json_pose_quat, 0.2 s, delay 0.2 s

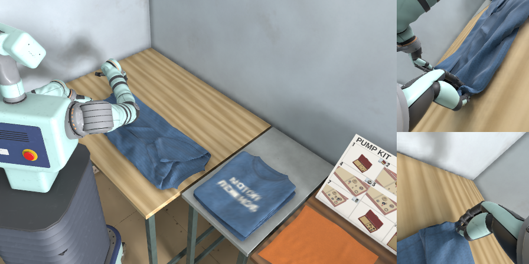R 655 -129 59, 3 0 -100, 98 -17 3, 0, tips 13 37 102, 17 47 104, 3 46 103. L 483 -9 12, 6 -10 -99, -53 84 -12, 3, tips 14 -37 100, 17 -49 103, 3 -54 103. Base. Camera -775 -631 1174, 72 5 -69, 11 -99 5
{"right": {"position": [0.655, -0.129, 0.059], "rotation": [0.011, 0.765, 0.644, 0.013], "gripper": 0.000, "thumb": [0.013, 0.037, 0.102], "index": [0.017, 0.047, 0.104], "middle": [0.003, 0.046, 0.103]}, "left": {"position": [0.483, -0.009, 0.012], "rotation": [0.017, -0.276, 0.959, -0.058], "gripper": 0.003, "thumb": [0.014, -0.037, 0.100], "index": [0.017, -0.049, 0.103], "middle": [0.003, -0.054, 0.103]}, "base": [0.000, 0.000, 0.000]}

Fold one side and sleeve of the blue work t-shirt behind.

{"right": {"rotation": [0.010, 0.765, 0.644, 0.012], "thumb": [0.015, 0.049, 0.097], "index": [0.017, 0.037, 0.100], "middle": [0.004, 0.044, 0.102]}, "left": {"position": [0.486, -0.013, 0.009], "rotation": [0.017, -0.276, 0.959, -0.057], "gripper": 0.000, "thumb": [0.015, -0.045, 0.098], "index": [0.017, -0.041, 0.101], "middle": [0.003, -0.050, 0.103]}}
